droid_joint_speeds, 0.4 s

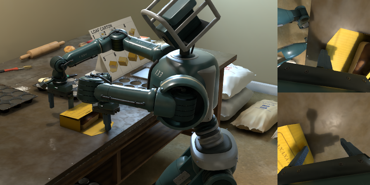R joints 101 38 -112 77 -78 76 -23, 552 -246 40, 1 1 -100, 86 -52 1, 103. L joints 96 -8 -105 89 101 -76 -27, 329 -114 15, -8 4 -100, 85 -51 -9, 0. Torso joints 299. Base. Camera 142 1537 851, 3 -93 -38, -100 -4 0

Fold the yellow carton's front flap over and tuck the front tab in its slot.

[0.00, 0.00, 0.00, 0.00, 0.00, 0.00, 0.00, 0.06, 0.00, 0.00, 0.01, -0.01, 0.01, -0.01, -0.01, 1.00, 0.000, 0.000, 0.000, 0.000]
